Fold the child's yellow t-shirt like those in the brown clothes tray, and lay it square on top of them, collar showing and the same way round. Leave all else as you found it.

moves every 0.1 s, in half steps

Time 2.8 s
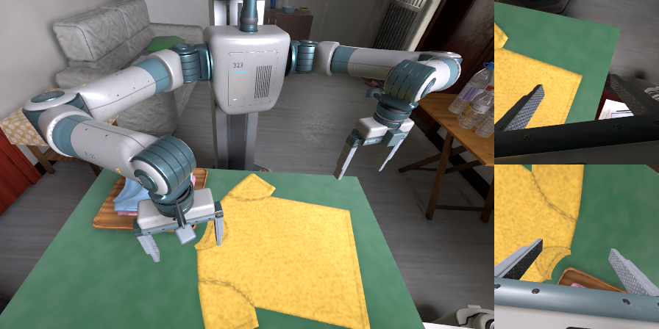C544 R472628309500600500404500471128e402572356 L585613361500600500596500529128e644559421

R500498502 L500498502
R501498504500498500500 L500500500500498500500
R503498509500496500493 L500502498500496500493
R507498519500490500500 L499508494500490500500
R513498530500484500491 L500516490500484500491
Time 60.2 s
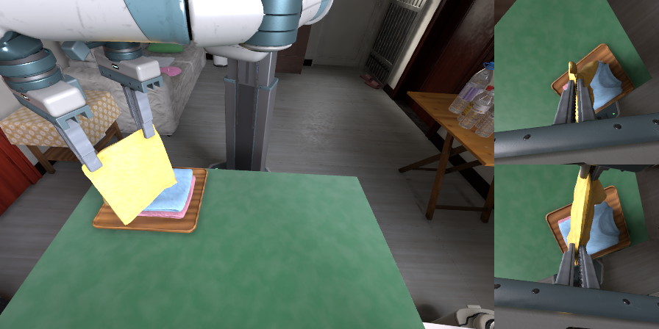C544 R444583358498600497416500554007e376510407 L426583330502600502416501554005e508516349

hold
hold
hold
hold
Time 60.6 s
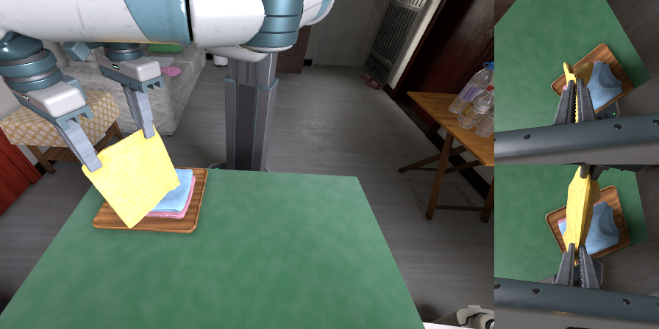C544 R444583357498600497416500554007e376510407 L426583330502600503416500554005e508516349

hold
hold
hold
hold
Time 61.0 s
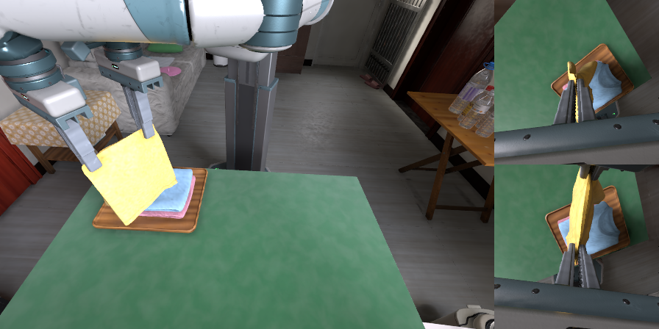C544 R444583357498600497416500554007e376510407 L426583330502600503416500554005e508516349

hold
hold
hold
hold
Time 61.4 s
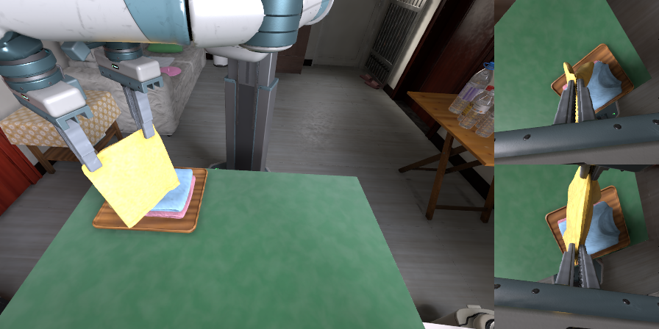C544 R444583357498600497416500554007e376510407 L426583330502600503416500554005e508516349

hold
hold
hold
hold
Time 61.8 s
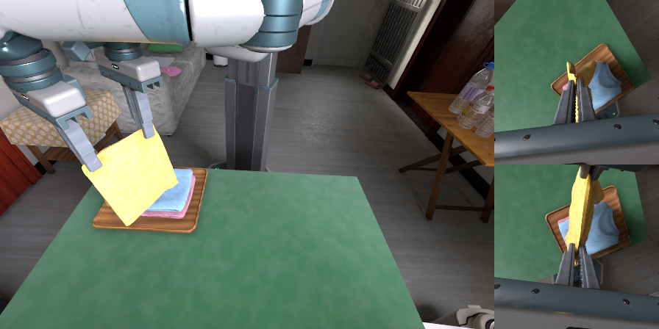C544 R444583357498600497416500554007e376510407 L426583330502600503416500554005e508516349

R499498504500500500500 L499498504
R495498507500498500500 L497498506500498502500
R486498514502494502500 L491496509502494502500
R475496518501492504500 L486496514501492504500
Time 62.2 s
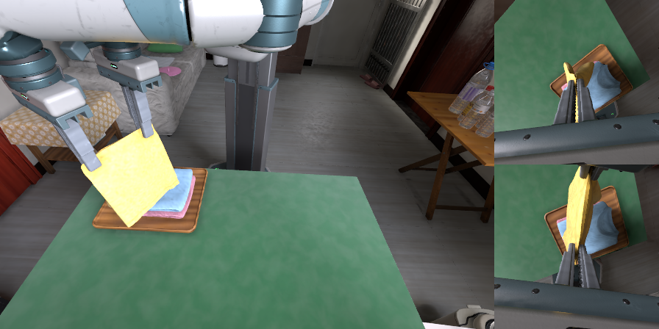C544 R443583358498600498415499553007e375510408 L425583330501600503415499552005e508516349

R463496527501488506500 L477494519503488505500
R453494531501484506500 L470494524503484507500
R444496536503480507500 L463494527503480507500
R437496539505478507500 L461496528503478509500
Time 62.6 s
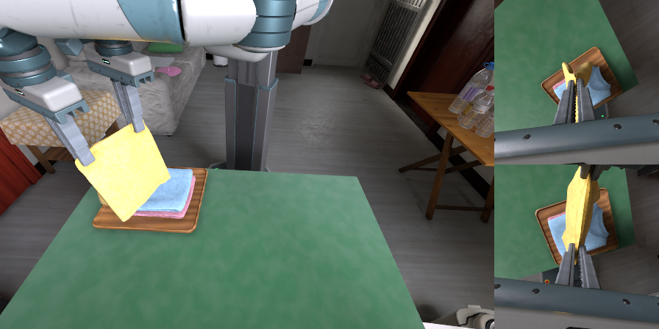C544 R435583363495600498411496545007e370509411 L421583334498600505411496545005e506516350

R433496540505478509500 L459496530503478509500
R433496542505478509500 L459496530502478510500
R433496540504478511500e459490540 L459496530504478511500
R433498540504476511500 L459496530504476511500
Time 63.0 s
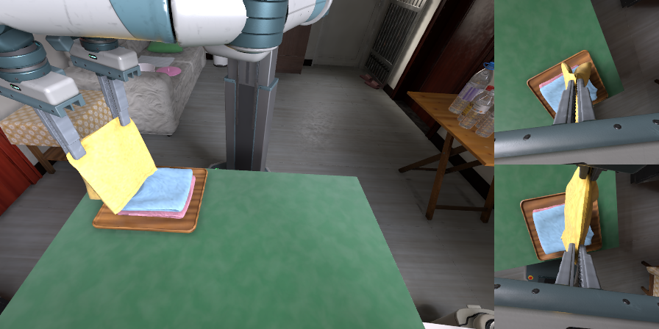C544 R425583369490600499406491534007e363508418 L414583338492600506406491534005e503517352

R433498538504476511500 L459498528505476509500
R434498536504476511500 L459498528504476511500
R434500534504476511500 L459500528504476511500
R432504534504476513500 L459502528502476514500
